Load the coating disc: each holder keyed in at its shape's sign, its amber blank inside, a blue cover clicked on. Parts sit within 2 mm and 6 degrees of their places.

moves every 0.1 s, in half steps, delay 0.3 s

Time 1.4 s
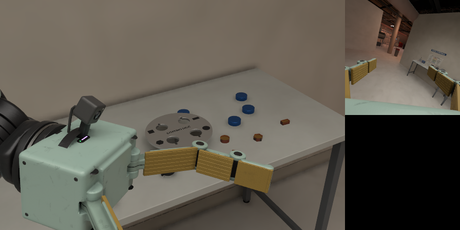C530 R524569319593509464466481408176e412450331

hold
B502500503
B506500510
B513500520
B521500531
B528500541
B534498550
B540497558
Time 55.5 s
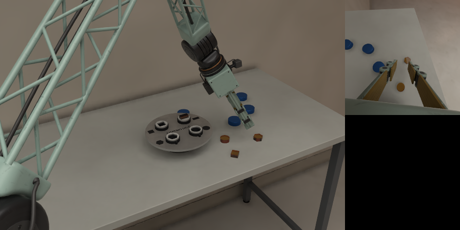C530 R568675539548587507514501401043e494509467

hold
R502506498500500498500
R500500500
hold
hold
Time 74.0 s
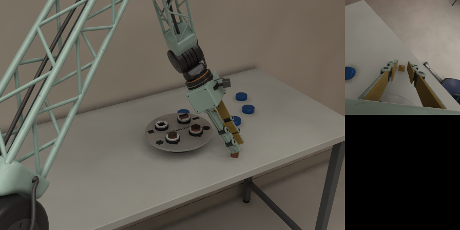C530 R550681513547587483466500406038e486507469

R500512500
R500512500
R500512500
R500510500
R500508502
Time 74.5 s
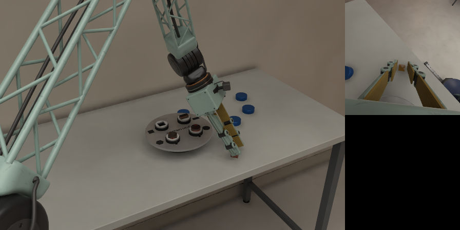C530 R550684513547587483466500406038e487510471

hold
R500500500
R500498498500500500484
hold
hold
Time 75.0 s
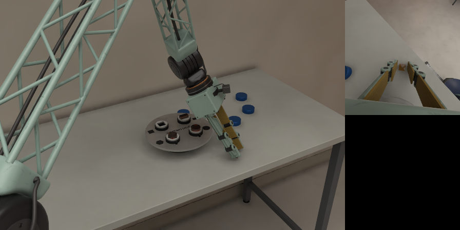C530 R550685513547587483466500406038e487511472

hold
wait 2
R500486502500500500496
R498468502502500500500
R488438507504496498500
R477416512506492498500
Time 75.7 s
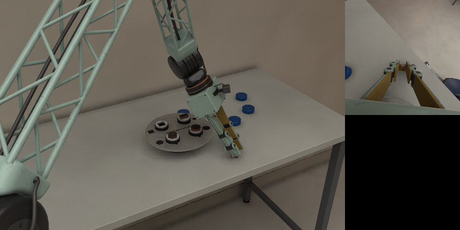C530 R550685513547587483466500406024e487510471

R454406525506482498500
R431414541504474498500
R405438553502464496500
R390462558498460498500
R384484556498458498500
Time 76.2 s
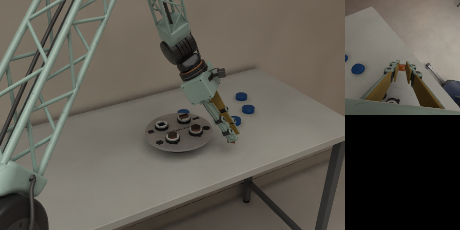C530 R543667517550586492475506403024e476494462

R380496555496456500500
R377504549496456502500
R379508545496456504500
R390512534496462504500
R406514529496466504500
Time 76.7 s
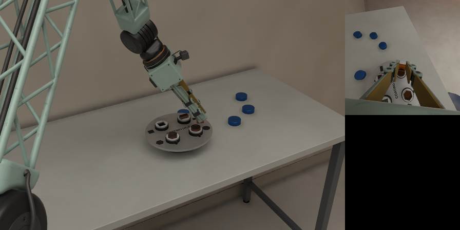C530 R514659531552585509512504401024e456487462

R427516521496474504500
R447518514496480504500
R470520506
R488518503498496502500
hold
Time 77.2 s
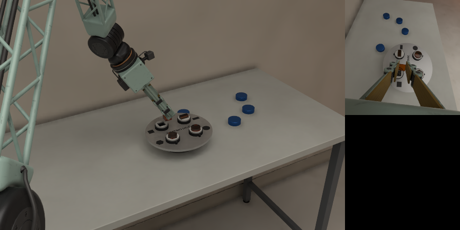C530 R490662539547586521540500408024e444487464

R502504500
hold
hold
hold
R500502500
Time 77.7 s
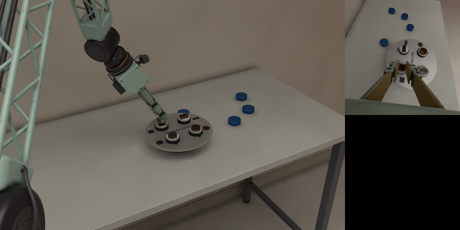C530 R487665539545586521543500410024e444489465

R500506500
R500508500
R500506500
hold
hold
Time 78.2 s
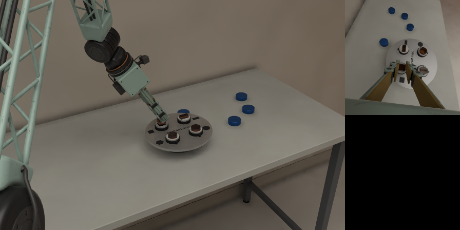C530 R487666539546586521543499410024e444489465

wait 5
R500502500
R500504500
R500506500
R500506500
R500506500
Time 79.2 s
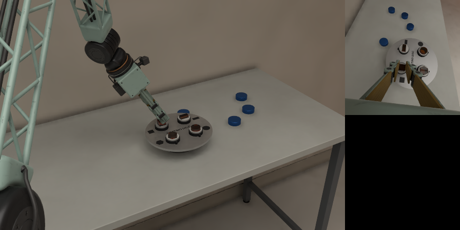C530 R487667539546586521543500410024e444490466

R500506500
R500504500
hold
R500502500500498500514
hold
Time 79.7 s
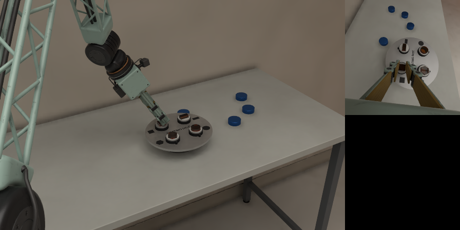C530 R487668539546586521543500410024e444491467

hold
hold
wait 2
R500486502502500500500
R502470506502500500524
R510458521504498500500
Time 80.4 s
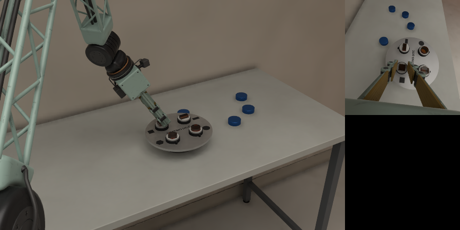C530 R487669539545586522544500410038e444491467

R521464545504494502500
R536484578502490502500
R545502601502488500500
R552522617500486498500
R556532616502484498500
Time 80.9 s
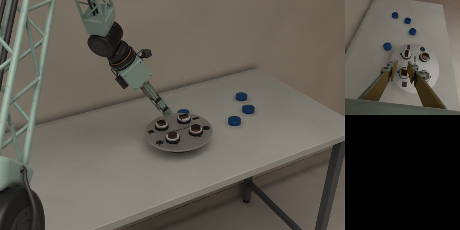C530 R491661548544586525547502412038e447488464

R554542608502482498500
R549550595504484498500
R535554572504488498500
R525554548504492498500
R514542525504494498500
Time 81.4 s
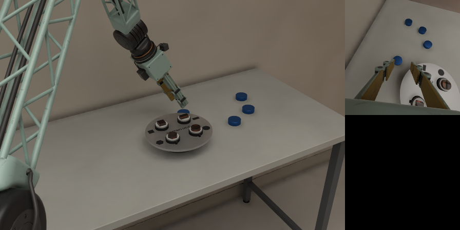C530 R504670576541587528557499418062e457506477

R507530512504496500500
hold
hold
hold
hold
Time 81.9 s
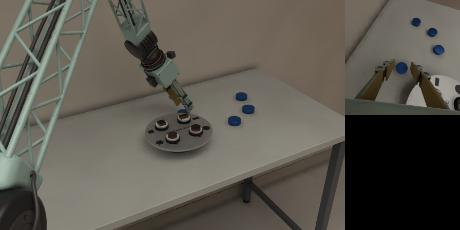C530 R508679583540587530561500420062e460516482

R500502500
hold
hold
hold
R500502500
R500508500
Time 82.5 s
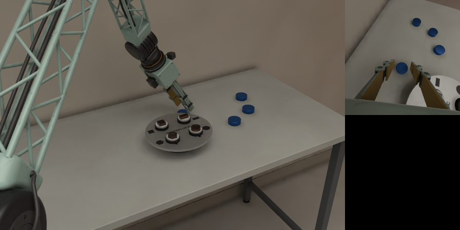C530 R508680583540587531561500421062e460516482

R500512500
R500512500
R500512500
R500512500
R500514500
R500512500
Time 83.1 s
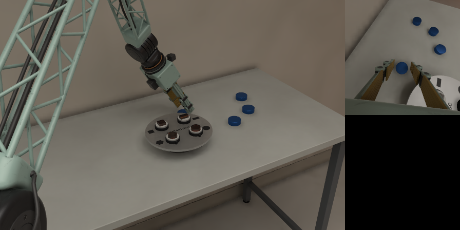C530 R508682583540587531561500421062e460517483

R500512500
R500512500
R500510500
hold
hold
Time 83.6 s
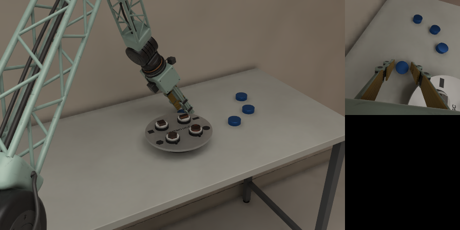C530 R508685582540587531561500421062e460520485

hold
R500500500500500500482
hold
hold
hold
hold
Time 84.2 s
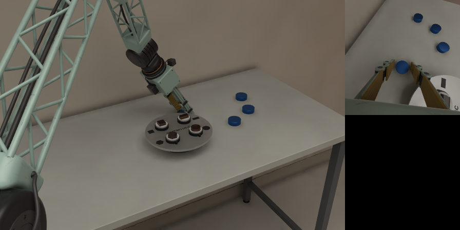C530 R508686583540587531561500421057e460520485

hold
R500500500500500500495
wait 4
R500486500
R498466496
R493436486
R484416471
R472412442
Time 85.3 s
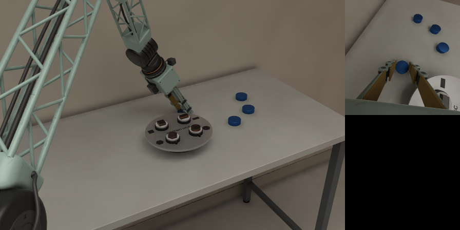C530 R508683582540586531561500421048e460518484

R458420415
R450442393
R446464384
R448488381
R450498387
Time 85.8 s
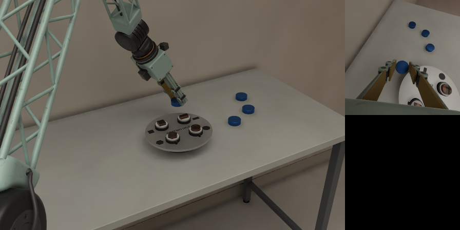C530 R499663566540586533562502421048e454495469

R461514406
R473526430
R485534459
R495530482
hold
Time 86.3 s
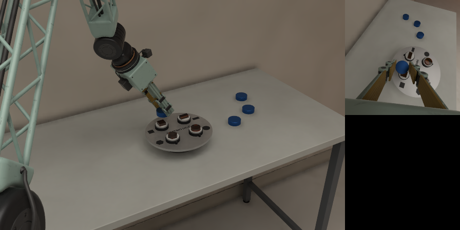C530 R488662542540586533561502421048e448485461

hold
R500498498
hold
R500502500
hold
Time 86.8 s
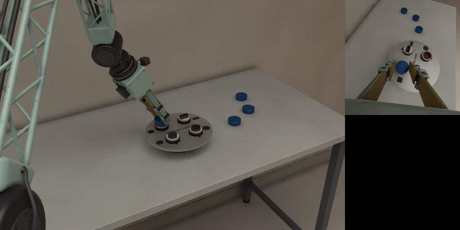C530 R487666539540587531561500421048e448487463

hold
R500502500
R500504500
R500508500
R500508500
R500508500
R500508500
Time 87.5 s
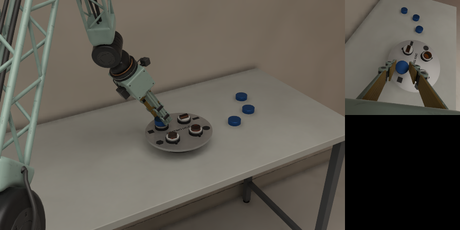C530 R487667539540587531561500421048e448487463

hold
R500504500
R500502500500500500514
hold
hold
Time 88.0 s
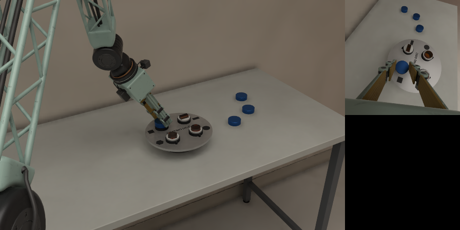C530 R487669539540586531561500421048e448488464

hold
hold
hold
hold
hold
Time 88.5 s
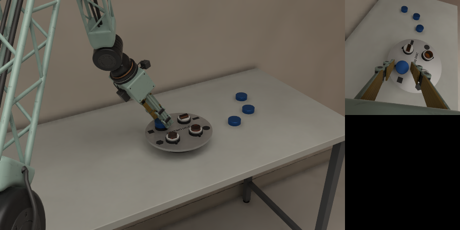C530 R487669539540586531561500421063e448489464

R500490500
R500480500
R500476498
R500480500500500500460
R502490504500500500460
R504496506500500500460
R504500504500500500460
R502500502500500500467
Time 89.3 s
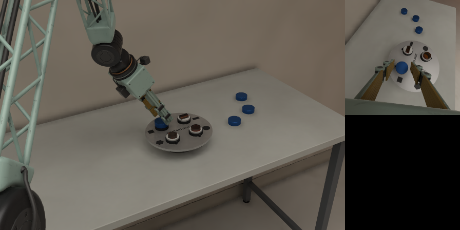C530 R487664539540586531561500421063e448485462

R500504500
R500512500
R500516500
R500516500
R500520500
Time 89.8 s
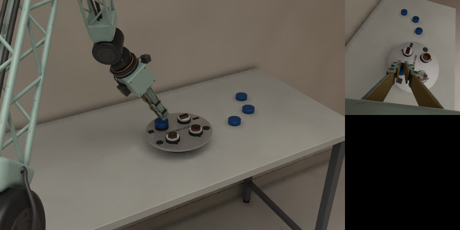C530 R488665540540587531561500421014e448486462

R500526500
R500526502
R500528502
hold
hold
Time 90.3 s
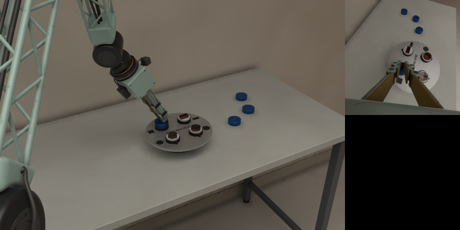C530 R488666540540586532561501421014e448487463

R500514502
R502498502500500502540
R509470511502500500540
R520442525506500498540
R538438549506500494540
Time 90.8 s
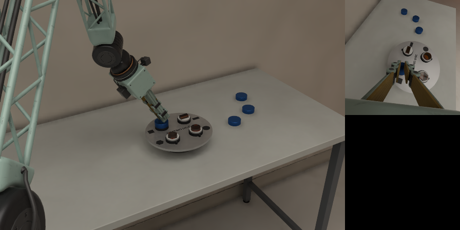C530 R488666540540586531561500421014e448487463

R559460570501502492537
R577486591497504490500
R587500598497504490500
R593510600497502492500
R595518600497502492500
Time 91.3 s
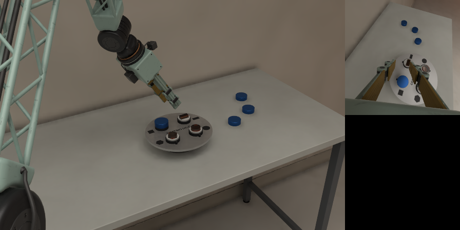C530 R499655554544584531560498420062e452486462

R599520595500502494500
R597522593502502496500
R603520591502502498500
R605520589
R608520587504498500500
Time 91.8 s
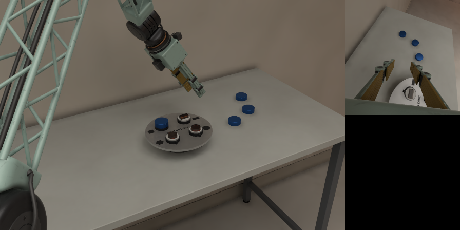C530 R523660578547584525557492418062e464505475

R610522584506498502500
R612524582508496501500
R610530578508496501500
R603536571510494503500
R593542562510494503500
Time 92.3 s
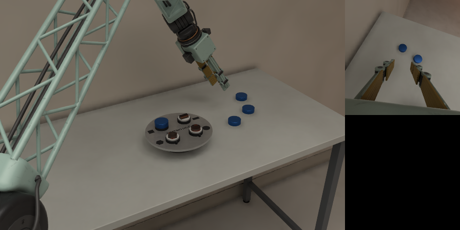C530 R549665600544586524557493418062e480530485

R573546545510494501500
R552548532
R531540518508496497500
R515530509
R504514502
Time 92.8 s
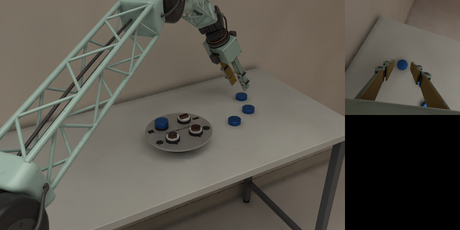C530 R569675614539588528560499420062e494556489

R500506500
hold
hold
hold
R500502500
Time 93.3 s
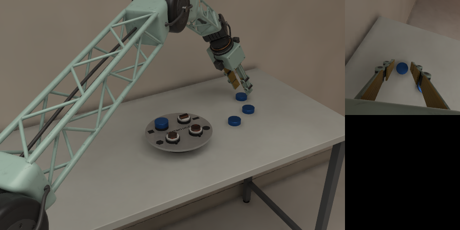C530 R571679615540587531561500421062e496559490

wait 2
R500502500
R500506498
R500512498
R500514500
R500514500
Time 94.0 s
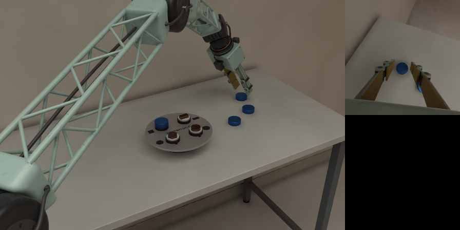C530 R571680615540587531561500421062e496559490

R500512500
R500512498
R500512500
R500512500
R500512500
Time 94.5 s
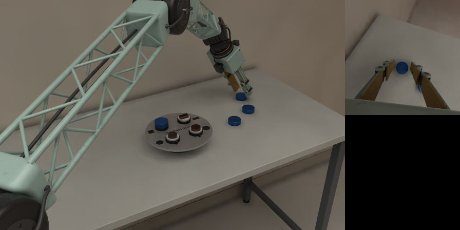C530 R571683615540587531561500421062e496561490

R500510500
R500506500
hold
R500500500500500500482
hold
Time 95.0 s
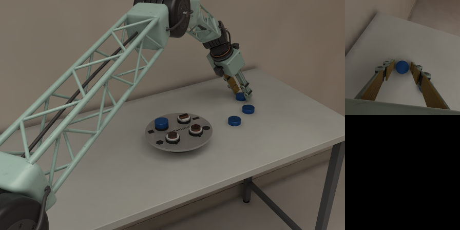C530 R571686615540587531561500421062e496563490

hold
hold
hold
R500498500500500500494
hold
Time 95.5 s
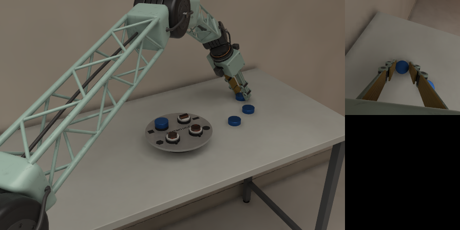C530 R571686615540587531561500421049e496563490

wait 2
R498488498
R491474493500502500500
R470458474498504500500
R447456456496508498500
R425454435494510498500
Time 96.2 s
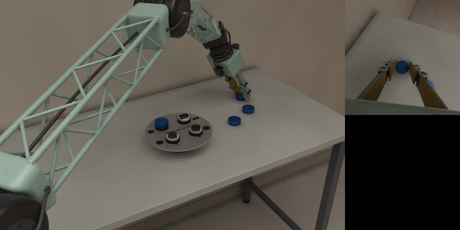C530 R571685615540586531561500421049e495560490

R412458422492512499500
R406464414490514501500
R405468410490514501500
R407470408492512501500
R409472406494510500500
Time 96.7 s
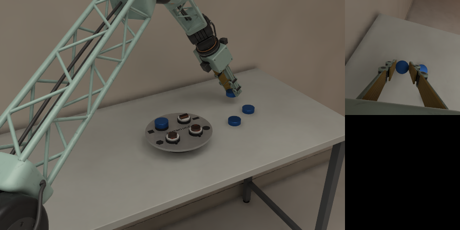C530 R554674600544585528556499417049e483531484

R409472404496510500500
R413474404496510502500
R415474402496510502500
R419478401498508504500
R425486409498508504500
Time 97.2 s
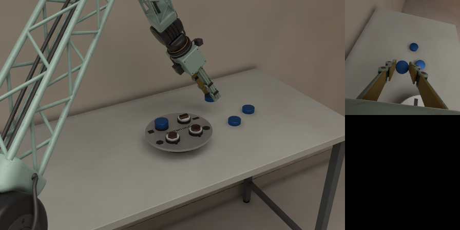C530 R530666577546585525549499413049e468507475

R436494420
R451506437494506504500
R467516452
R482524473496504504500
R493524488
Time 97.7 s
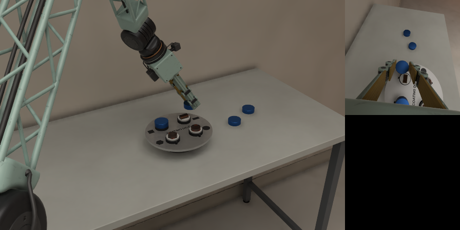C530 R511662554546585525545501411049e458493467

R500516498
R500506500498500500500
hold
hold
hold
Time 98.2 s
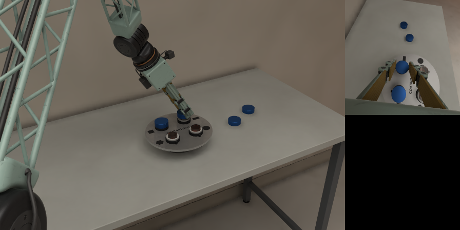C530 R508666549545587522543500410049e457494468

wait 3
R500504500
R500508500
R502510502
R500508500
R500508500
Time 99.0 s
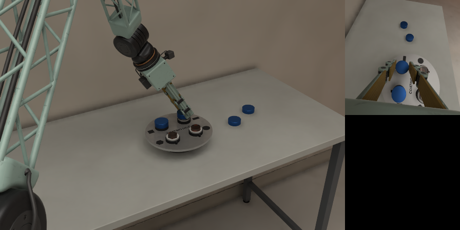C530 R507667549545587522543500410049e457495468

hold
R500504500
R500502500500500500514
hold
hold
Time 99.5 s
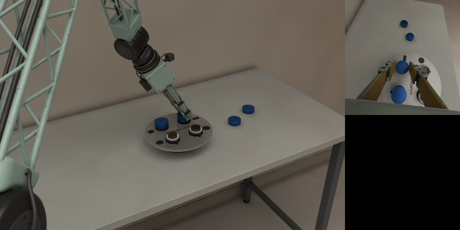C530 R508669549545587522544500410049e458496469

hold
hold
hold
hold
hold
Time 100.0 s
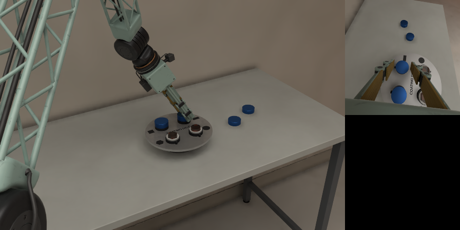C530 R508669550545587522543500410063e458496469

R500490500
R500480500
R500476498
R500480500500500500460
R504488502500500500460
R506496504500500500460
R506502504
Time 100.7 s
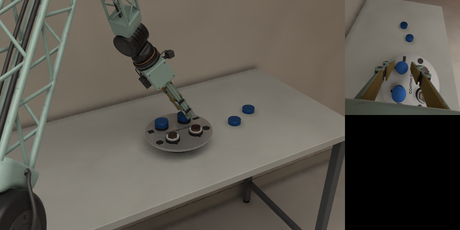C530 R508665549545586522544500410063e457493467

R502502502500500500461
R500504500
R500510500
R500516500
R500516500
